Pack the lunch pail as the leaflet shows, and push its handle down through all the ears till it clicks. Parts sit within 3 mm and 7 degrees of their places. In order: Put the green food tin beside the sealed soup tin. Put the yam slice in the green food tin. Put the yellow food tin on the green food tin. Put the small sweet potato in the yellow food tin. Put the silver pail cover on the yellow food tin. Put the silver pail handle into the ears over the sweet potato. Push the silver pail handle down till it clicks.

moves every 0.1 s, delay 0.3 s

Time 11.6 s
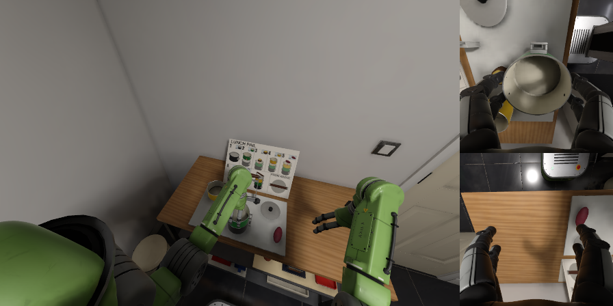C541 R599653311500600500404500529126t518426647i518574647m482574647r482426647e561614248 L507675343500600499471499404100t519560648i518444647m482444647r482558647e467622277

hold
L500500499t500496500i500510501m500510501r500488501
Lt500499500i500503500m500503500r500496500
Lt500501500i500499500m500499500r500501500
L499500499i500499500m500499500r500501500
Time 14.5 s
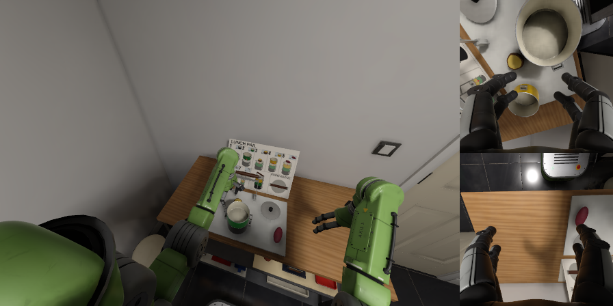C541 R599653311500600500404500529126t518426647i518574647m482574647r482426647e562614247 L495666360500600499432499426069t519547647i518462647m482461647r482538647e467618289

L512524508501510500500t500497500i500508499m500508499r500492499
L510526506502510500500t500498500i500501500m500501500r500499500
L508524503502508500500t500495500
L506519501501506500500t500499500i500500499m500499500r500501500
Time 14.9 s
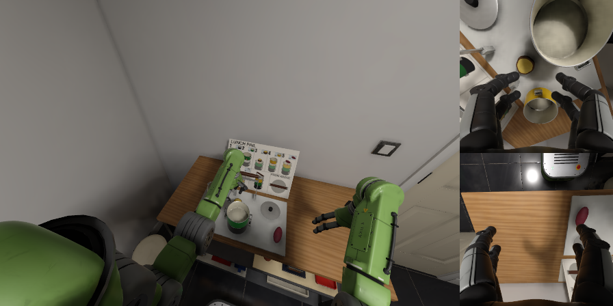C541 R599653311500600500404500529126t518426647i518574647m482574647r482426647e561614248 L502674367500600499422499437059t519540646i518464647m482465647r482535647e471620297

L503511499501504499500t500497500i500499500m500499500r500501500
L501505499m500499500r500501500
hold
hold
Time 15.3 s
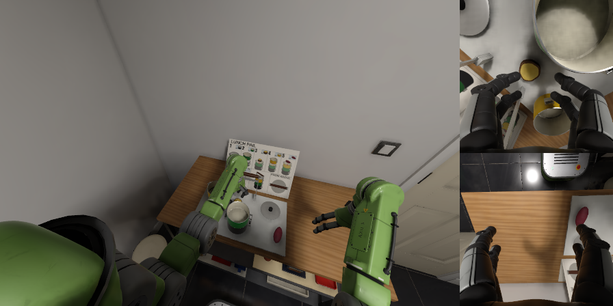C541 R599653311500600500404500529126t518426647i518574647m482574647r482426647e561614247 L505683369500600500415499447053t519536647i518467646m482467647r482533647e473623298

hold
L502509500
L505520500
L506524500
L505523501
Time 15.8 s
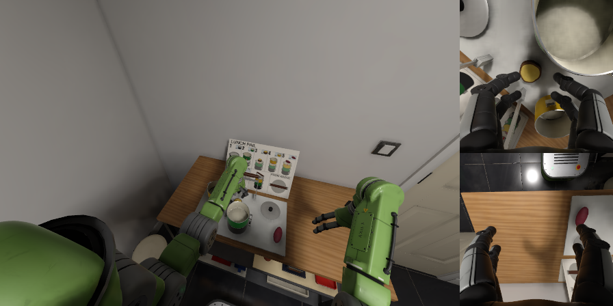C541 R599653311500600500404500529126t518426647i518574647m482574647r482426647e561614248 L505684369500600500415500447052t519534647i518466647m482466647r482534647e474624299

L504520501
L503517500
L502510500
hold
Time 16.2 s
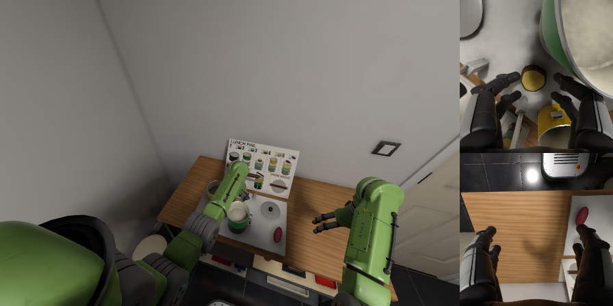C541 R599653311500600500404500529126t518426647i518574647m482574647r482426647e561614247 L507694370500600500415500447052t519534647i518466647m482466647r482534647e475625300

hold
Lt500497500i500503500m500503500r500497500
Lt500492500i500508500m500508500r500492500
Lt500488500i500512500m500512500r500488500
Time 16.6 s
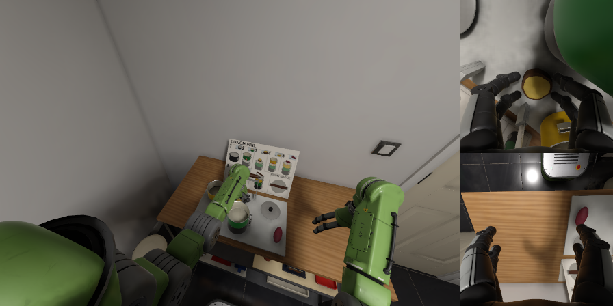C541 R599653311500600500404500529126t518426647i518574647m482574647r482426647e561614247 L509699370500600500415500447052t519534647i518466647m482466647r482534647e476626301

Lt500488500i500512500m500512500r500488500
Lt500494500m500505500r500488500
Lt500497498i500505498m500505498r500496498
Lt500496497i500508497m500508497r500494497
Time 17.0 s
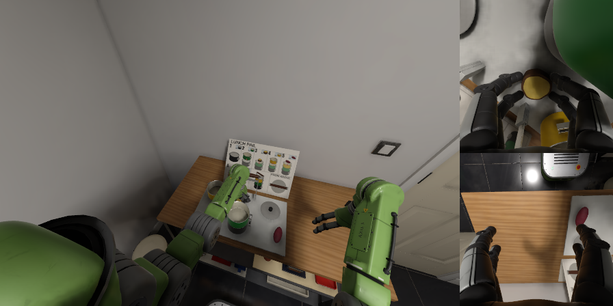C541 R599653311500600500404500529126t518426647i518574647m482574647r482426647e561614248 L509699370500600500415500447039t519527647i518472647m482472647r482528647e476626301

L499500499t500496498r500495497
Lt500497499i500504499m500505499r500496499
Lm500504499
hold
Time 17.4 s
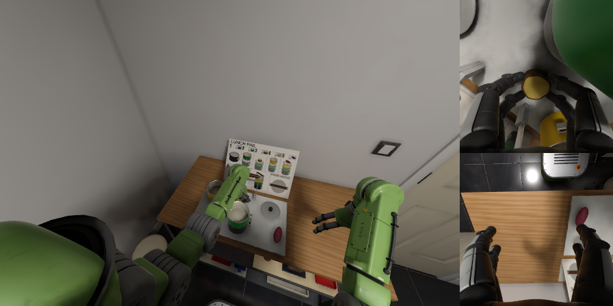C541 R599653311500600500404500529126t518426647i518574647m482574647r482426647e561614248 L509699370500600500415500447035t519526647i518474647m482474647r482525647e476626301

L499497499
L497487498
L494475497
L491462496
L488452495t500496499i500504499m500504499
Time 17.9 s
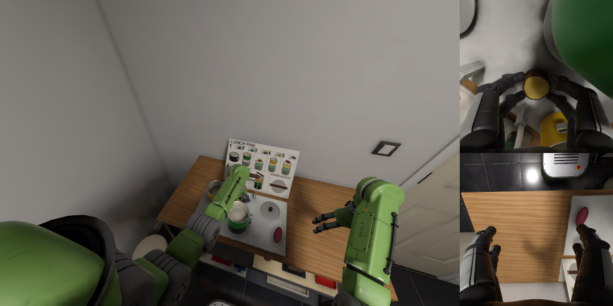C541 R599653311500600500404500529126t518426647i518574647m482574647r482426647e561614247 L508698370500600500415500447035t519526646i518475647m482475646r482525647e475626300

L487447494i500505499m500505499r500495499
L488448491i500506498
L492454481r500495498
L497463469
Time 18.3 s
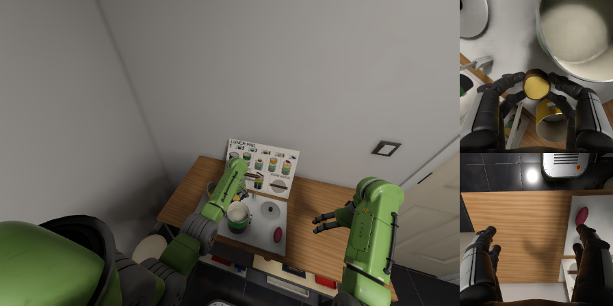C541 R599653311500600500404500529126t518426647i518574647m482574647r482426647e561614247 L505683369500600501415501447034t519525646i518475647m482475646r482525647e473624297

L505483458i500505499
L511502452r500495499
L512514457e496512472
Re501500501 L510518468e497514480
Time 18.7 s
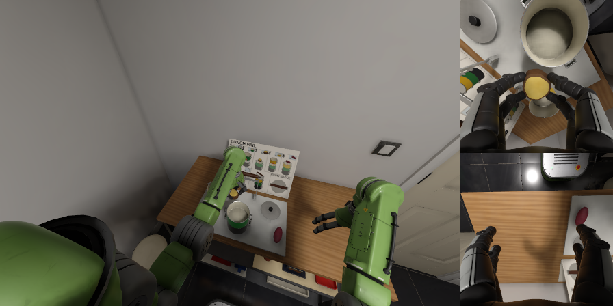C541 R599653311500600500404500529126t518426647i518574647m482574647r482426647e561614247 L502664361501600501415501447033t519525646i518476646m482475646r482525646e470618291

L506521482
L502521494m500505499
L499514499
hold
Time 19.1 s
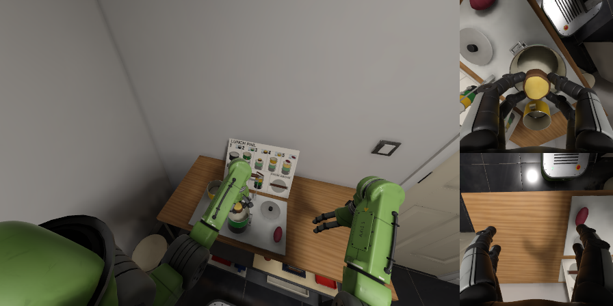C541 R599652311500600500404500529126t518426647i518574647m482574647r482426647e562613248 L507667344500600501415501447033t519525646i518476646m482475646r482524646e468622279

hold
hold
hold
Li500503499m500503499r500496499
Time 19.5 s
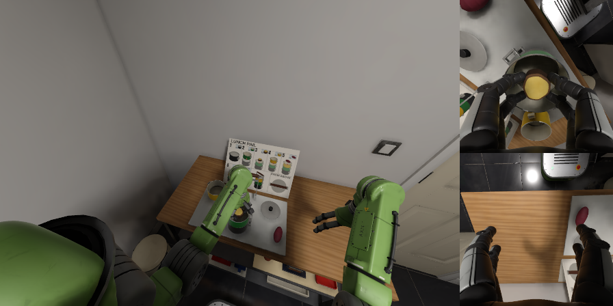C541 R599652311500600500404500529126t518426647i518574647m482574647r482426647e561613247 L507673342500600500415500447032t519524646i518476646m482476646r482524646e468624277

Lt500499500i500501500m500501500r500499500
Lt500501500i500499500m500499500r500501500
Lt500502500i500499500m500499500r500502500
Lt500502500i500498500m500498500r500502500
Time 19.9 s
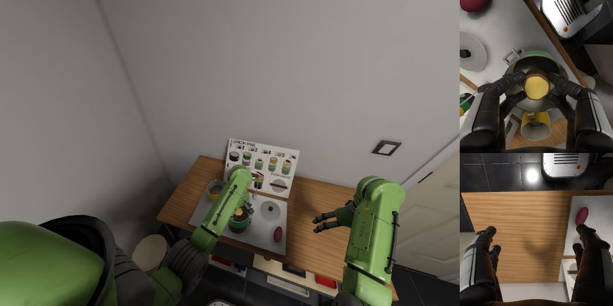C541 R599652311500600500404500529126t518426647i518574647m482574647r482426647e561613248 L507673342500600500415500447032t519524646i518476646m482476646r482524646e468624277

Lt500503500i500497500m500497500r500503500
Lt500504500i500495500m500495500r500505500
Lt500504500i500495500m500495500
hold
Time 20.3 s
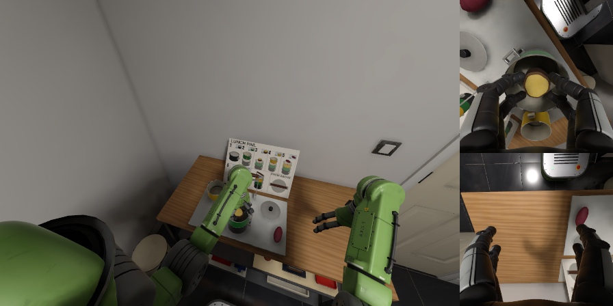C541 R599652311500600500404500529126t518426647i518574647m482574647r482426647e561613248 L507673342500600500415500447036t519526646i518475646m482474646r482526646e468624277

hold
hold
hold
Lt500496500i500505500m500505500r500495500
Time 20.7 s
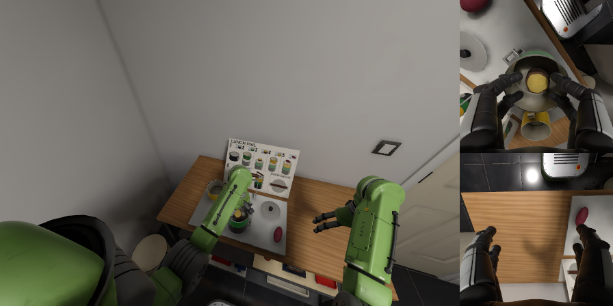C541 R599652311500600500404500529126t518426647i518574647m482574647r482426647e561613248 L507673342500600500415500447046t519531646i518469646m482469646r482531646e468624277

hold
Lt500496500
Lt500496500i500505500m500505500r500495500
Lt500496500i500504500m500505500r500496500
Lt500496500i500505500m500505500r500496500
Lt500496500i500504500m500505500r500496500
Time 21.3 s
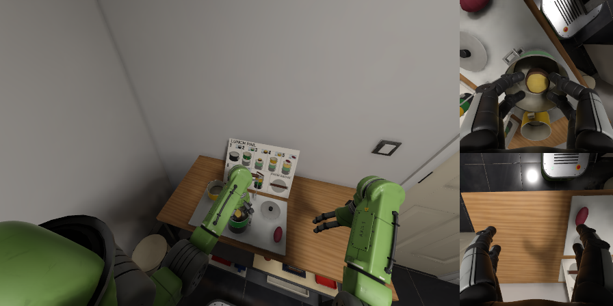C541 R599652311500600500404500529126t518426647i518574647m482574647r482426647e561613248 L507673342500600500415500447037t519527646i518473646m482473646r482526646e468624277

Lt500496500i500504500m500505500r500496500
Lt500496500i500504500m500505500r500496500
Lt500496500i500504500m500505500r500496500
Lt500496500i500504500m500505500r500496500
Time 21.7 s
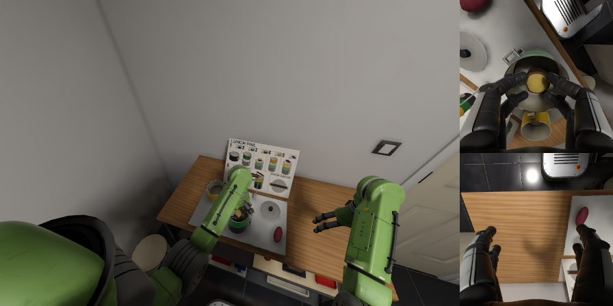C541 R599652311500600500404500529126t518426647i518574647m482574647r482426647e561613248 L507673342500600500415500447026t519521646i518479646m482480646r482521646e468624277

Lt500496500i500504500m500505500r500496500
Lt500496500i500504500m500505500r500496500
Lt500496500i500504500m500505500r500496500
Lt500496500i500504500m500505500r500496500
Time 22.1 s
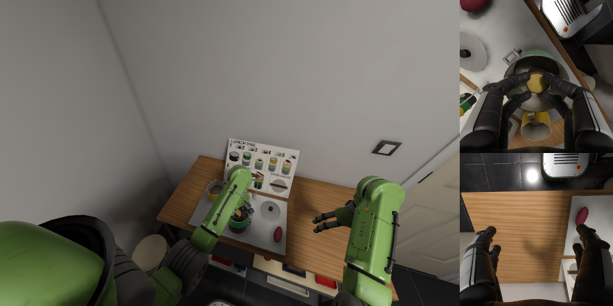C541 R599652311500600500404500529126t518426647i518574647m482574647r482426647e561613248 L507673342500600500415500447017t519517646i518483646m482485646r482517646e468624277

Lt500496500i500505500m500505500r500496500
Lt500496500i500505500m500505500r500496500
Lt500496500i500505500m500505500r500496500
Lt500496500i500505500r500495500
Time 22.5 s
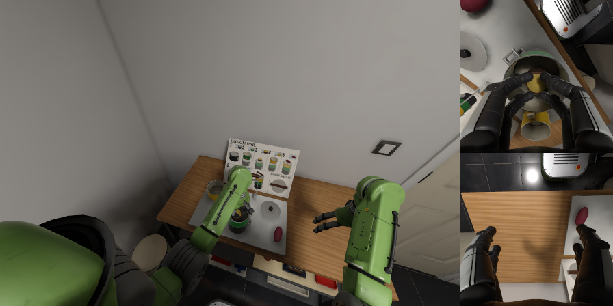C541 R599652311500600500404500529126t518426647i518574647m482574647r482426647e561613248 L507673342500600500415500447008t519512646i518488646m482490647r482513646e468624277

Lt500496500i500505500r500495500
L498502500r500495500
L495507503t500497498i500506497m500507497r500494497
L495510503t500496498i500507497r500494497
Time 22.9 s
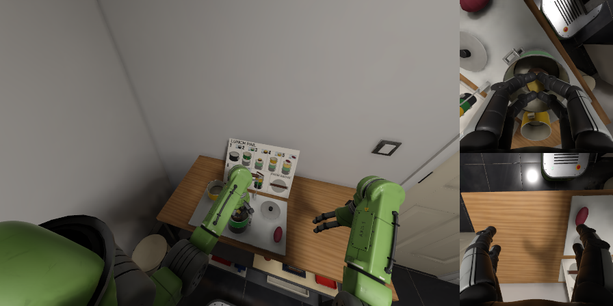C541 R599652311500600500404500529126t518426647i518574647m482574647r482426647e561613248 L507673342500600500415500447000t519507646i518493647m482494647r482508647e468624277

L497510501
L500507499
L502504496
L504503493
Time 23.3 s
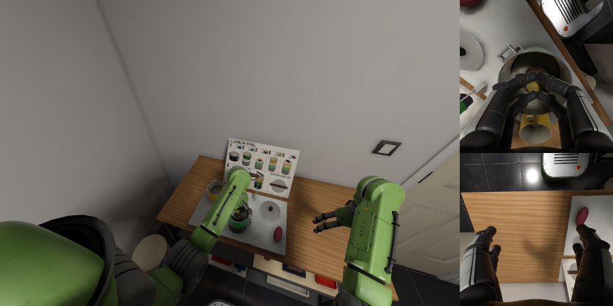C541 R599652311500600500404500529126t518426647i518574647m482574647r482426647e561613248 L506676344500600500415500447000t519507646i518494647m482495647r482507647e467625278

L506502493i500505498m500505498r500495498
L505501495t500497499
L501501498
L499500499r500495498
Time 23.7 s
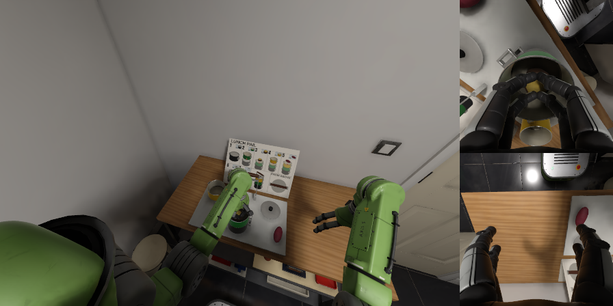C541 R599652311500600500404500529126t518426647i518574647m482574647r482426647e562613248 L508677342500600501415500447000t519506646i518494647m482495647r482507647e468626277

L499497499
L499492499t500499499i500502498m500502498r500498498
L498485500t500510500i500491500m500490500r500509500
L497481501t500520500i500479500m500478500r500520500
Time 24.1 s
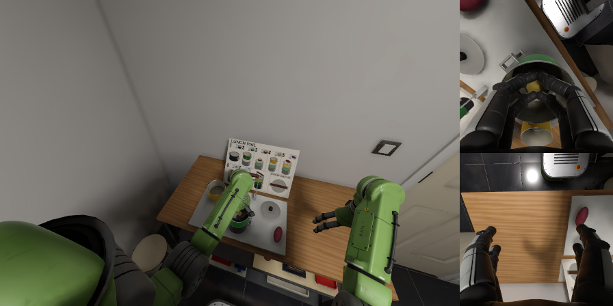C541 R599652311500600500404500529126t518426647i518574647m482574647r482426647e561613248 L508677342500600500415500447000t519507647i518494647m482495647r482508647e468626277

L496480501t500522500i500476500m500475500r500523500
L497484501i500482500m500481500r500517500
L498490500i500491500r500508500
Lm500497500
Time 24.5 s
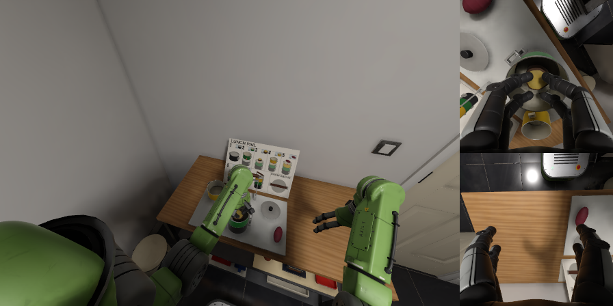C541 R599652311500600500404500529126t518426647i518574647m482574647r482426647e561613248 L507671342500600500415500447021t519520647i518482647m482483647r482519646e468624277

hold
Lm500501500r500499500
hold
hold
L496490504501501500500t500506500i500494500m500494500r500506500
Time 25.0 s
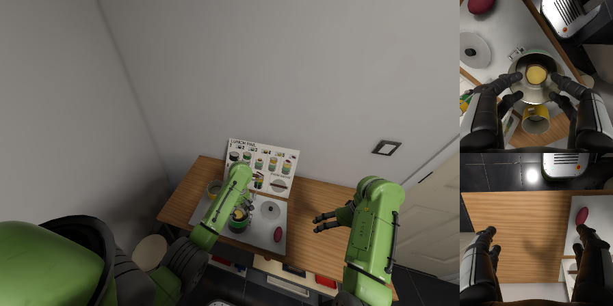C541 R599652311500600500404500529126t518426647i518574647m482574647r482426647e561613248 L507667343500600500415500447044t519530646i518470647m482470646r482530646e468621278

L491484511502503500500t500512500i500488500m500488500r500512500
L483491524504506499500t500516500i500484500m500483500r500517500
L475504535505508499500t500518500i500482500m500481500r500519500
L471509541506510499500t500518500i500481500m500481500r500519500
L469511543506511499500t500517500i500481500m500481500r500519500
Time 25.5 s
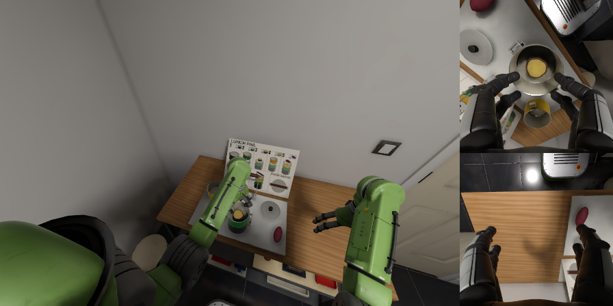C541 R599652311500600500404500529126t518426647i518574647m482574647r482426647e561613248 L503664348501600503413502451065t519541646i518460647m482460647r482540647e467620281

L469511543506511500500t500516500i500483500m500483500r500517500
L470511543505511501500
L470510543504511502500
L471511542503510502500
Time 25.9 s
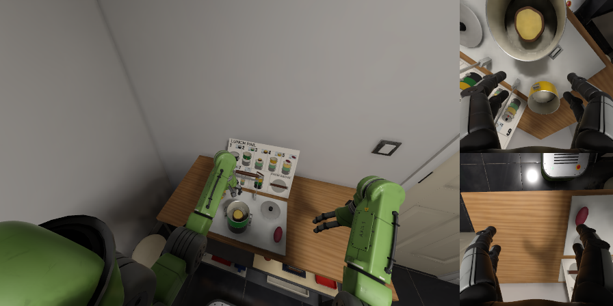C541 R599652311500600500404500529126t518426647i518574647m482574647r482426647e562613248 L491668367503599510406506466110t519563647i518437647m482437647r482563647e465624289

L476513536499509502500
L482513527494508503500
L490510515493505503500
L496507504494503502500
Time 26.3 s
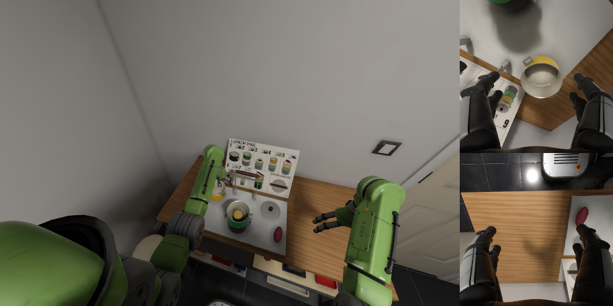C541 R599652311500600500404500529126t518426647i518574647m482574647r482426647e562613248 L479674385502599510402504481121t519569647i518432647m482431647r482569647e463622303

L499503499497501501500
L500500498499500500500
hold
hold
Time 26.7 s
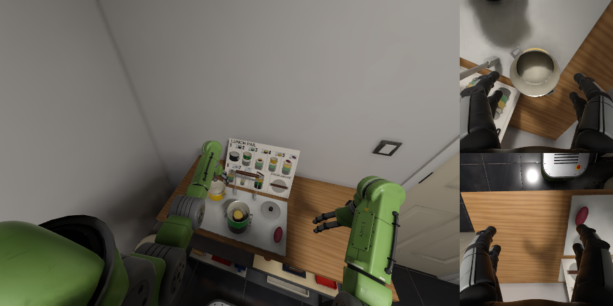C541 R599652311500600500404500529126t518426647i518574647m482574647r482426647e561613247 L476678388500600500401500486121t519569647i518432647m482431647r482569647e463617311

hold
L501508500
L501516500
L501520499
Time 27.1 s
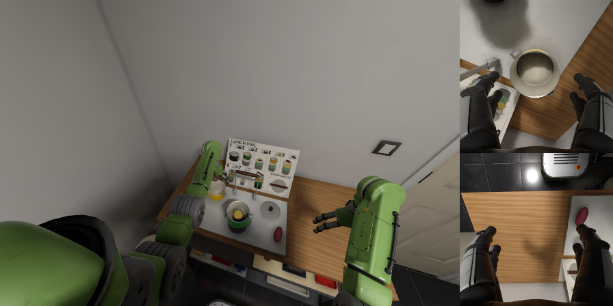C541 R599652311500600500404500529126t518426647i518574647m482574647r482426647e562613247 L476678389500600500401500486121t519569647i518432647m482431647r482569647e463617312

L500520499501501500500
L500518498
L500515498
L500509499
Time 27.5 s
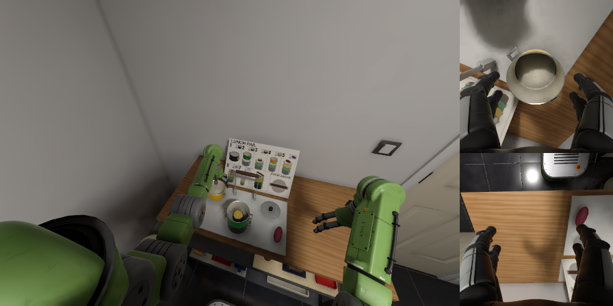C541 R599652311500600500404500529126t518426647i518574647m482574647r482426647e561613247 L477685389500600500401500486121t519569647i518432647m482431647r482569647e464618312

hold
hold
Lt500496500i500502500m500502500r500498500
Lt500490500i500507500m500508500r500492500
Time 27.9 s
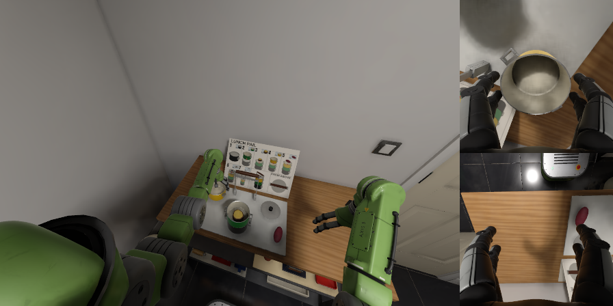C541 R599652311500600500404500529126t518426647i518574647m482574647r482426647e561613247 L477690389500600500401500487121t519569647i518432647m482431647r482569647e464620312

Lt500488500i500511500m500511500r500489500
Lt500491500i500510500m500511500r500489500
Lt500494500i500510500m500511500r500489500
Lt500507500i500498500m500499500r500489500
Lt500503501i500505501m500504501r500496501
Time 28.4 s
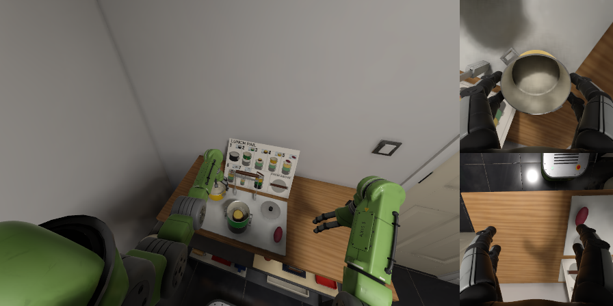C541 R599652311500600500404500529126t518426647i518574647m482574647r482426647e561613247 L477690389500600500401500487102t519558647i518440647m482440647r482560647e464620312

Lt500498501i500511501m500510501r500491501
Lt500491501i500517501m500517501r500486501
Lt500493501i500515501m500515501
hold
hold
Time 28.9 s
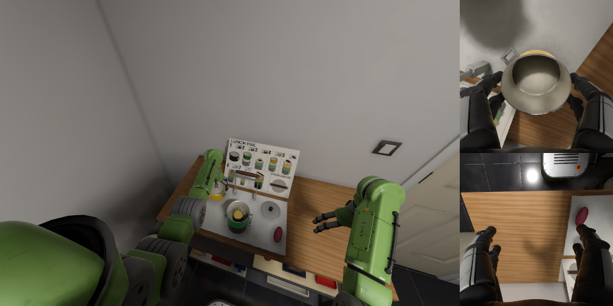C541 R599652311500600500404500529126t518426647i518574647m482574647r482426647e561613247 L477690389500600500401500487101t519560647i518442647m482443647r482557647e464620312

L499487498500499500500
L499474498500498500500
L500461499500496500500
L500451499500494500500e500485503
L501446499500493500500e501483505
L502446497499493500500
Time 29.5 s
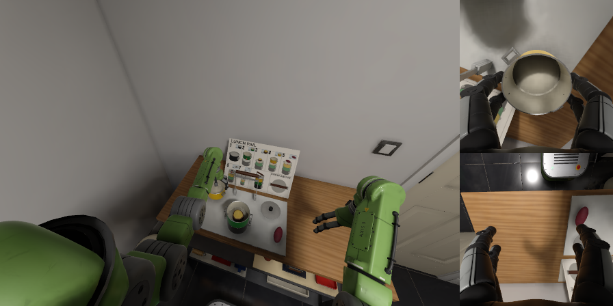C541 R599652311500600500404500529126t518426647i518574647m482574647r482426647e561613247 L477684388500600500401500484100t519559647i518443647m482444647r482558647e464618311

L507449489499492500500
L513456479499491500500
L520470468499491500500
L526484459499491500500
